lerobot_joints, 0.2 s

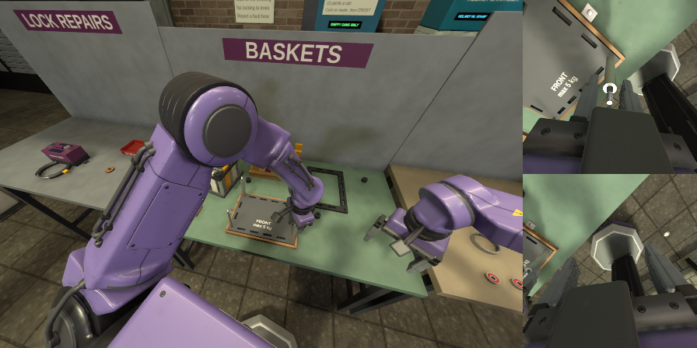R joints 141 44 45 120 95 83 -126, 426 -178 1054, 0 0 -100, -36 -93 0, 94. L joints 141 -12 23 106 1 -40 -2, 450 65 936, 0 0 -100, -71 -71 0, 32. Torso joints 787. Base. Camera 123 36 1505, 63 31 -71, 45 -90 0
{"right_j1.pos": 140.7, "right_j2.pos": 43.7, "right_j3.pos": 45.0, "right_j4.pos": 119.8, "right_j5.pos": 94.7, "right_j6.pos": 83.0, "right_j7.pos": -126.1, "right_grip.pos": 100, "left_j1.pos": 141.3, "left_j2.pos": -11.8, "left_j3.pos": 22.6, "left_j4.pos": 106.2, "left_j5.pos": 0.7, "left_j6.pos": -39.5, "left_j7.pos": -2.1, "left_grip.pos": 34, "t1.pos": 787.0, "forward.pos": 0.0, "left.pos": 0.0, "turn_left.pos": 0.0}

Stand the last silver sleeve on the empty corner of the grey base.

{"right_j1.pos": 140.7, "right_j2.pos": 43.7, "right_j3.pos": 45.0, "right_j4.pos": 119.8, "right_j5.pos": 94.7, "right_j6.pos": 83.0, "right_j7.pos": -126.2, "right_grip.pos": 100, "left_j1.pos": 145.9, "left_j2.pos": -9.8, "left_j3.pos": 24.1, "left_j4.pos": 107.0, "left_j5.pos": 2.4, "left_j6.pos": -44.6, "left_j7.pos": -0.8, "left_grip.pos": 34, "t1.pos": 787.0, "forward.pos": 0.0, "left.pos": 0.0, "turn_left.pos": 0.0}
